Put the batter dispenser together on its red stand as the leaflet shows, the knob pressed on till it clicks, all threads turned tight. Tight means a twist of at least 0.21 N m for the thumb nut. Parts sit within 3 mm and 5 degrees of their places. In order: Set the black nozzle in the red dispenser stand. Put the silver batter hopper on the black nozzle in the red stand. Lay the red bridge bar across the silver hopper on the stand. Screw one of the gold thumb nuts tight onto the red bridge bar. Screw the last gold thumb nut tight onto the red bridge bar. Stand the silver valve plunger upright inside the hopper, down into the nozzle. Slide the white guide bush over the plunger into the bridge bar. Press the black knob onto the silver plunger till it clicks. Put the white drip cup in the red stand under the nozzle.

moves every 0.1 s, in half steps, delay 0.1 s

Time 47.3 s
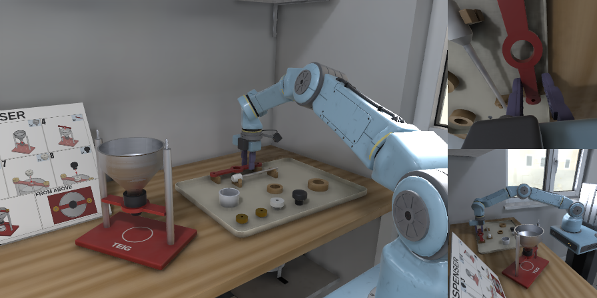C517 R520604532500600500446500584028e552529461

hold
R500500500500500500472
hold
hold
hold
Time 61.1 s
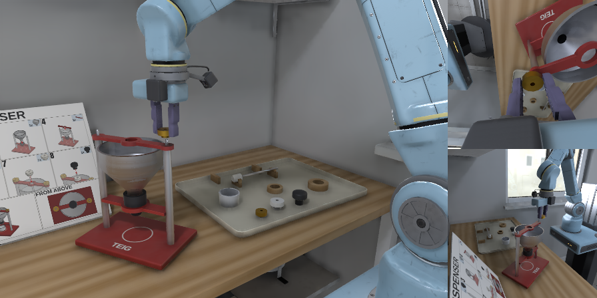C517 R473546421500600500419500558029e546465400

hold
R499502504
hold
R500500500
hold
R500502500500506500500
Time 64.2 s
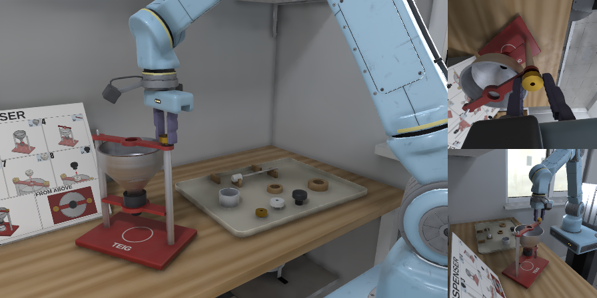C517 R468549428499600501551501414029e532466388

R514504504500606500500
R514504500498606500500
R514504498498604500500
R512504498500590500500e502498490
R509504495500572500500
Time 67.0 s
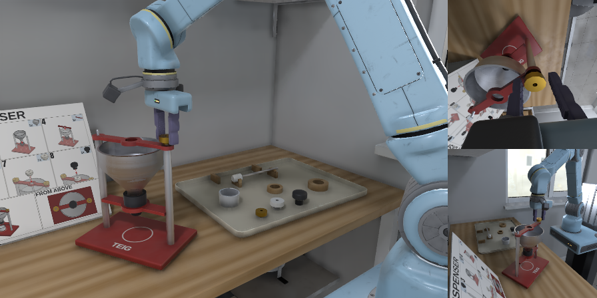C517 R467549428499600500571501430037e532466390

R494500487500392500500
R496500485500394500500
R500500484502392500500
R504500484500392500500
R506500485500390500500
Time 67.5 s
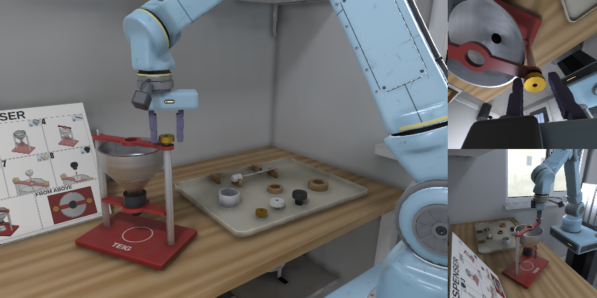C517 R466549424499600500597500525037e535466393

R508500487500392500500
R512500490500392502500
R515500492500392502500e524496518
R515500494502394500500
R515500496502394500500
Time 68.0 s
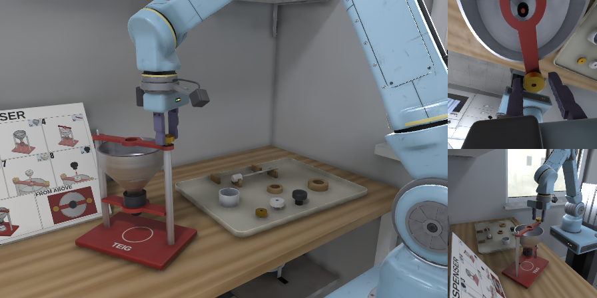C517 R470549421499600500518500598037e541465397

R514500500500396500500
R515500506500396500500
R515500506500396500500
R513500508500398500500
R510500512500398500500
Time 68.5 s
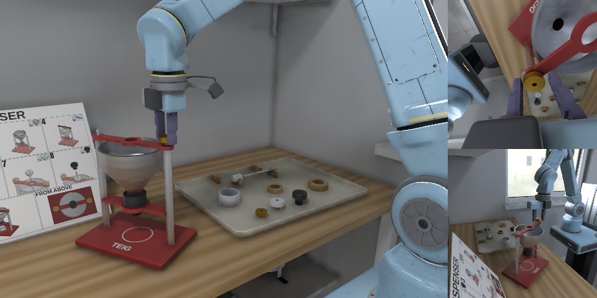C517 R473549422499600500435499576037e544465400

R508500515500396500500
R506500515500394500500
R502500514500396502500
R498500516500396502500e512516538
R496500516500396500500e508518542
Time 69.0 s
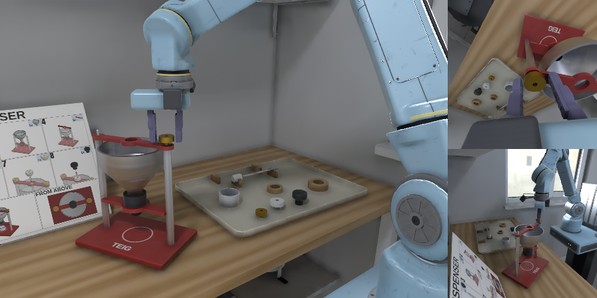C517 R475549426499600500402499478037e549468409

R492500511500408500500e503518535
R491500505500426500463
R494500501500464500500
R498500500500498500500
R503500496500532500500
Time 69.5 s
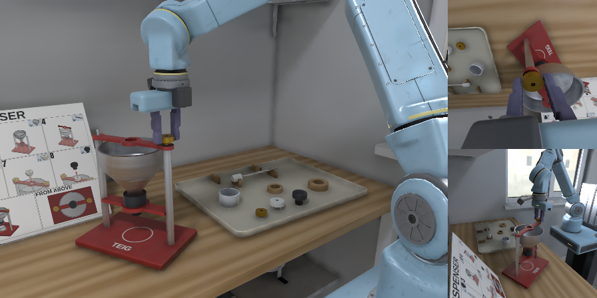C517 R473549427499600500427499432029e549471415

R505500495500558500500
R504502490500580500500
R504502488500594500500
R502502488498602500500
R500502488498604500500
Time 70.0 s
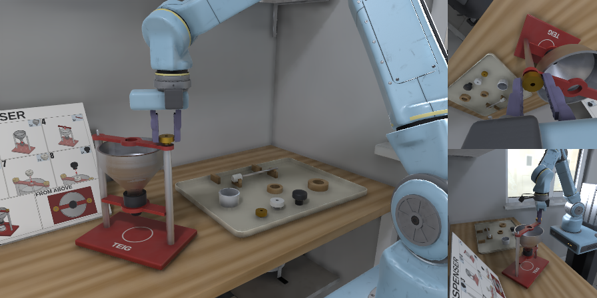C517 R474549425499600500400499504029e548467407

R496502489500604500500
R494502489500604498500
R491502491500602498500
R491502493500602500500
R489502494498602500500
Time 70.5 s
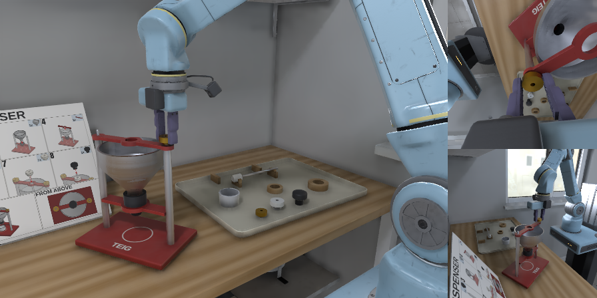C517 R472549422499600500447499585029e544465400

R488502498498604500500
R488502500500604500500
R488502502500604498500
R487502504498602500500
R489502508498606500500
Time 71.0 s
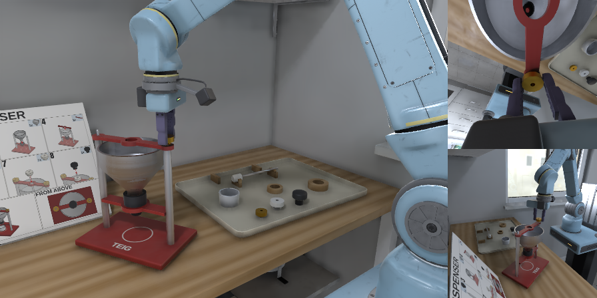C517 R469549421499600500532500595029e540465396

R490502511498608500500e484504498
R492502513498610500500e486504496
R494502513500606500500e487504492
R498502514500608500500
R500502514498608500500
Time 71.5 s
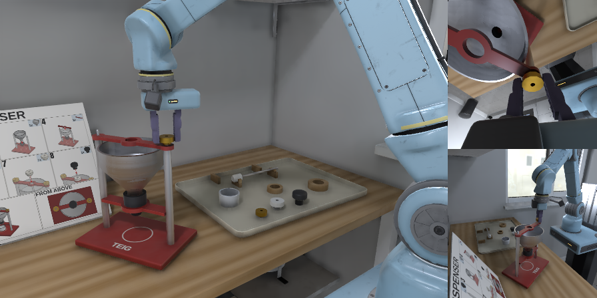C517 R467549424499600500599501511029e535466393

R502502514498608500500
R506502515500610500500
R508502513500608500500
R511502510500606500500
R511502508500608498500
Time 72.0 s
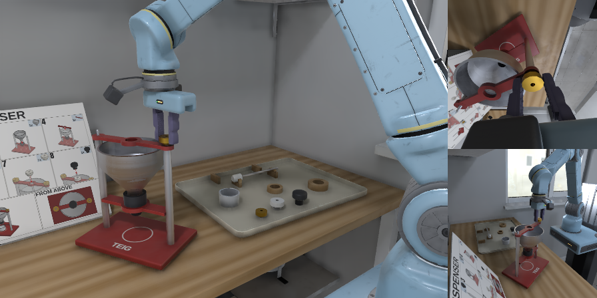C517 R468549427499600500569501428029e533466390

R513502506498610498500
R514502504498608500500
R514502500500606500500
R512502498500604500510
R511502496500590500508
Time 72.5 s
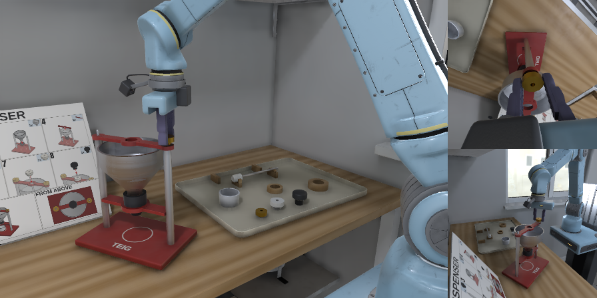C517 R471549428499600500474500404029e532466385

R509502495500572500500
R504500499500538500500
hold
R500500500500502500500
hold
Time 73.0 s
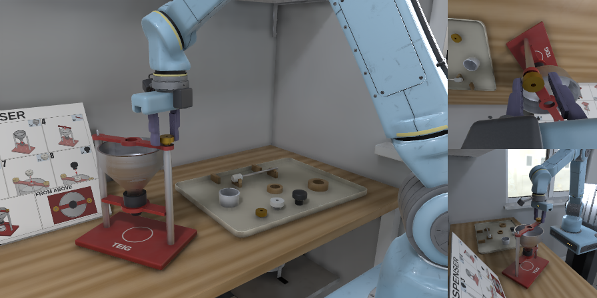C517 R473550428499600500435500424037e532465382

hold
hold
R497500504500470500500
R495500507500438500500
R491500509500416500500
R487500506500400500500
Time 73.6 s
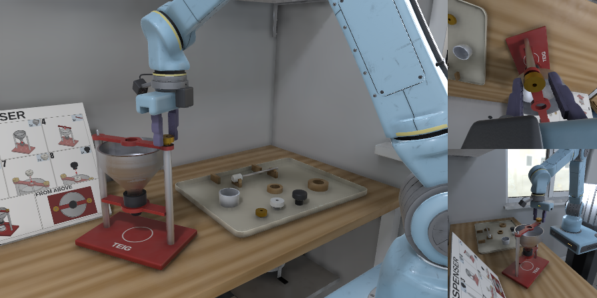C517 R472550429499600500461500408037e532465383

R484500502500392500500
R484500498500392500500
R485500494500392500500
R485500492500390500500e507502523
R489500490502392500500
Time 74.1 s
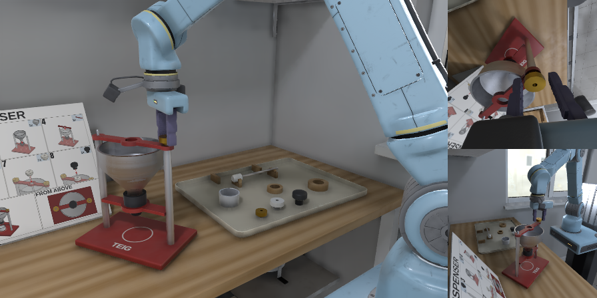C517 R468550428499600500558500419037e532466388

R492500489502390500500
R495500483500392500500
R497500483500390500500
R500500484500392500500
R504500484500392500500
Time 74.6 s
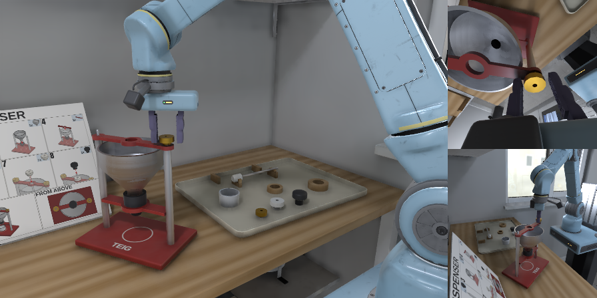C517 R466550425499600500600501510037e534466393

R506500487500392500500
R510500487500390500500
R512500488500392500500
R513500492500396500500
R515500496500396500500
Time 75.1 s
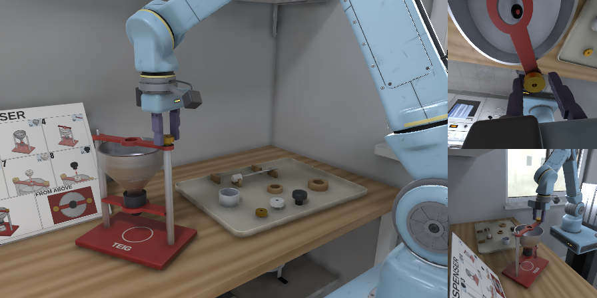C517 R469550421500600500533500594037e539466396

R516500498500396502500
R516500500500396502500
R516500504502396500500
R513500508502396500500e521502523
R511500510500396500500
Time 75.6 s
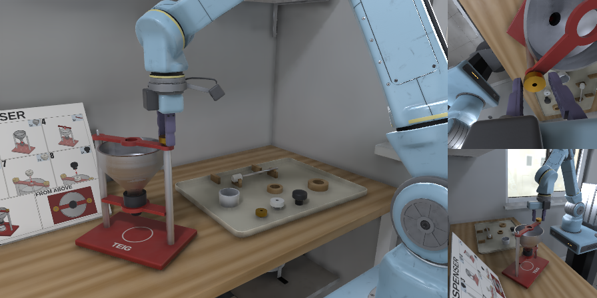C517 R473550421499600501439499579037e545465400

R510500514500398500500
R506500513500396500500
R504500515500398500500
R502500516500396500500
R500500516500398500500
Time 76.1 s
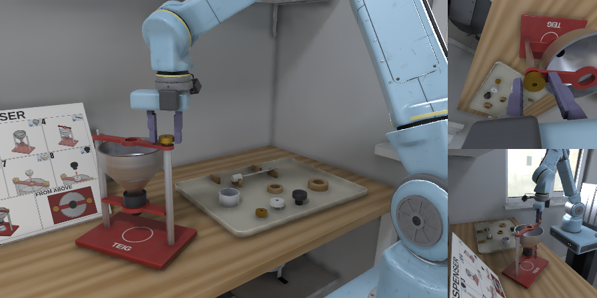C517 R475550425500600501400500493037e548468408

R496500514500400500500
R493500509500412500500
R491500505500432500463
R494500501
R498500500498504500500
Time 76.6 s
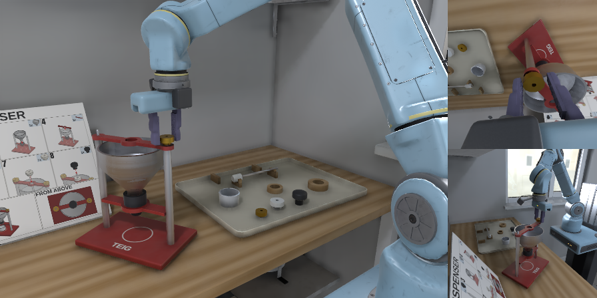C517 R473550428499600501427500432031e549470414

R503500496498538500500
R503500492500564500500
R504500490500586500500
R504500488500598500500
R502500488500604500500
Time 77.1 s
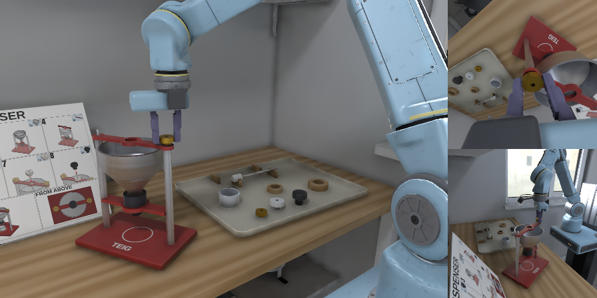C517 R474550425499600500401499488029e548468408

R498502488500602500500
R496502489500602500500
R494502489500604500500e489496480
R491502491500604500500
R491502493500604500500
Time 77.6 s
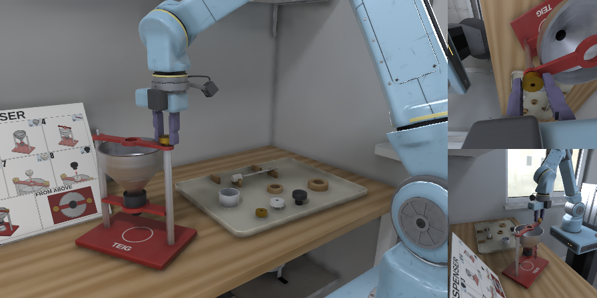C517 R473550422499600500435499576029e545466401

R488502496498604500500
R488502498498602500500
R488502500500602498500
R488502502498606498500
R487502504498604500500
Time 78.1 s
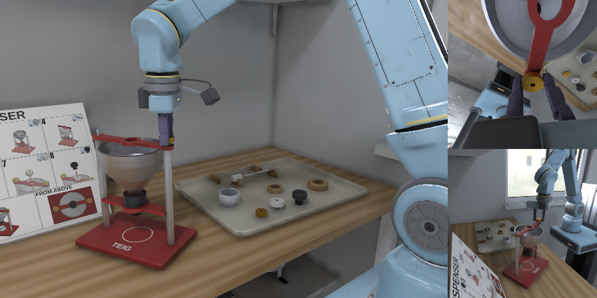C517 R470550421499600500518500598029e541465397

R489502508500604500500
R490502511500608500500
R492502511498608500500
R494502513498610500500
R498502514500608500500
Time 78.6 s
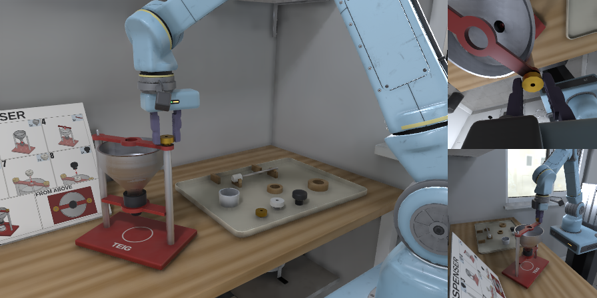C517 R467550424499600500596501528029e535466393

R500502514500608500500
R504502515500608500500
R506502513498608500500
R508502511498608500500
R511502510500608500500e497498491
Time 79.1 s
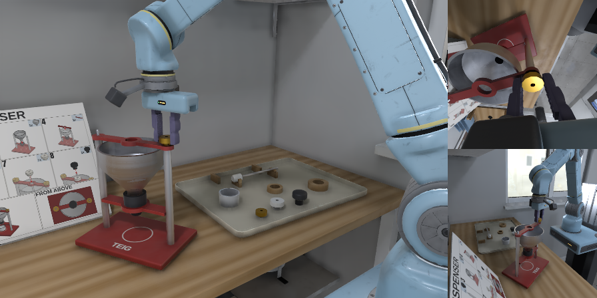C517 R468550427499600500574501432029e533466389

R513502508500610500500
R513502506498608500500
R514502502498606498500
R514502500498608498500
R512502498500602500510
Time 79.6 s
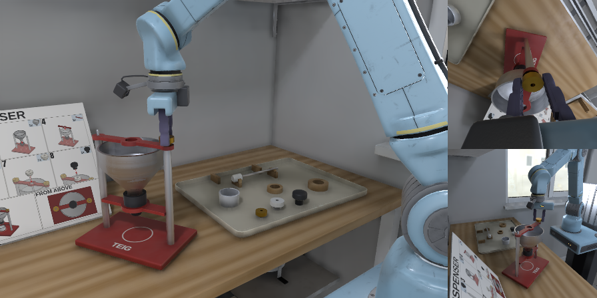C517 R471550428499600500479500402029e532466385

R511502496500588500508
R507502495500564500500
R505500497500534500500
hold
hold
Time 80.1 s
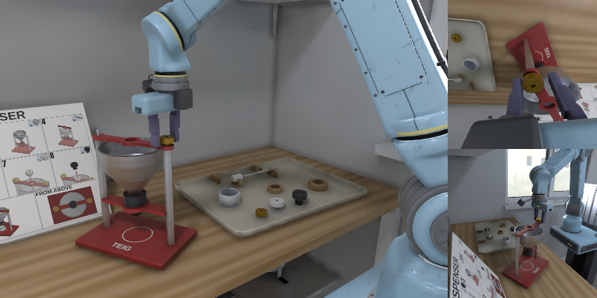C517 R473550428499600500435500424037e532465382

hold
R498500500500500500500
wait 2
R497500506500470500500
R496500510500438500500
R493500509500414500500
R487500504500400500500
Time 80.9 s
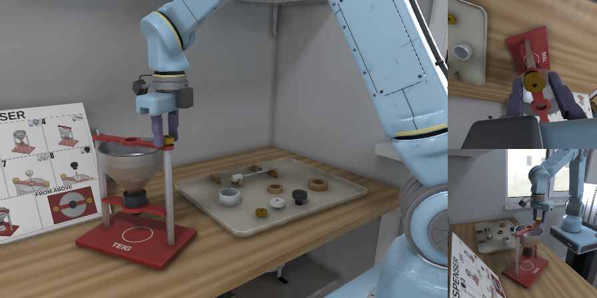C517 R472550429499600500461500408037e532465384

R484500502500392500500
R484500500500392500500
R485500494500390500500
R485500492500392500500
R488500488500392500500
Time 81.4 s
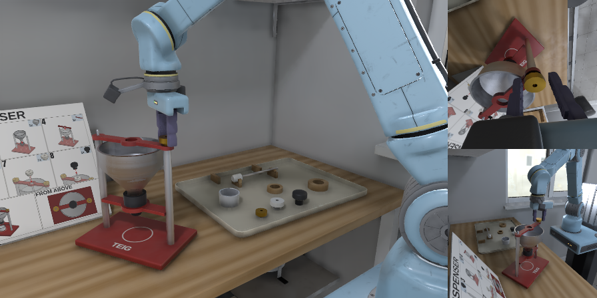C517 R468550428499600500566500425037e532467390

R492500487500390500500
R494500485500392500500
R496500485500392500500
R500500484500392502500e516498517
R505500483500390502500e520498517
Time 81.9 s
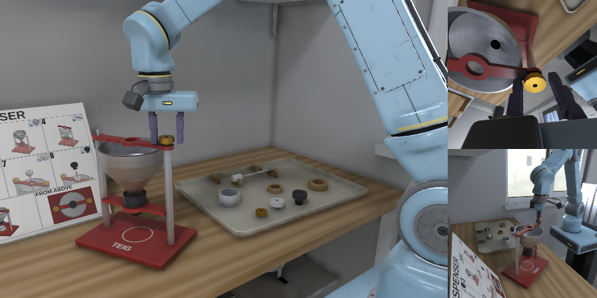C517 R466550425500600500600500509037e534467392

R508500487502392500500
R510500487502390500500
R512500488500392500500
R513500492500394500500
R515500496500394500500
